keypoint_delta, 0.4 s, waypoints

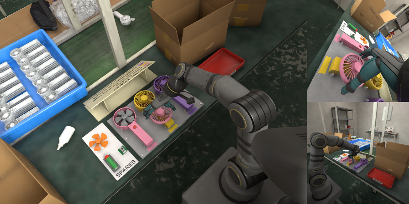R -59 875 537, -4 100 -1, -95 -4 -29, 81, tips 13 -18 100, 18 97 100, 3 96 101. Base. Camera 922, -8 83 56, 100 10 0

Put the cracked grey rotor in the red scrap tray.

R500490500t500499499i500500500m500500500 B500500500
